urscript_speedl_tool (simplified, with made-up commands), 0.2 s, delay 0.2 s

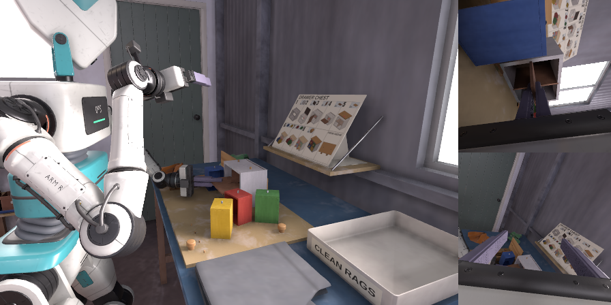R -127 -12 805, 31 7 95, 92 -28 -28, 128. L -42 363 1046, 99 0 -13, 0 -100 0, 5. Base. Camera 448, 0 22 98, 100 0 0

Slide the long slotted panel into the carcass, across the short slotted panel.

right: speedl(in_tool([0.000, 0.000, 0.000, 0.00, 0.00, 0.00]), a=5)
right: rq_move(0)
left: speedl(in_tool([0.062, 0.003, 0.114, 0.00, 0.00, 0.00]), a=5)
left: rq_move(255)
set_base([0.000, 0.000, 0.00])
